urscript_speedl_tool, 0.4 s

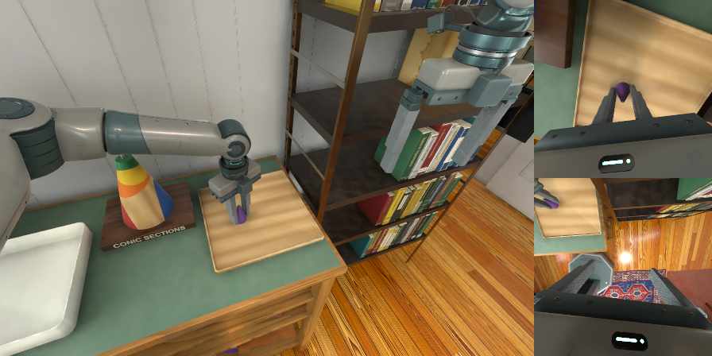R 280 269 343, 1 100 0, 99 -1 14, 128. L -77 556 451, 0 100 1, 71 0 70, 33. Base. Camera 579, 0 67 74, 100 0 0

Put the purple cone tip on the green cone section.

speedl(in_tool([0.000, 0.000, 0.000, 0.00, 0.00, 0.00]), a=5) # right
rq_move(0) # right
speedl(in_tool([0.000, -0.001, -0.022, 0.00, 0.00, -0.01]), a=5) # left
rq_move(195) # left
set_base([0.000, 0.000, 0.000])
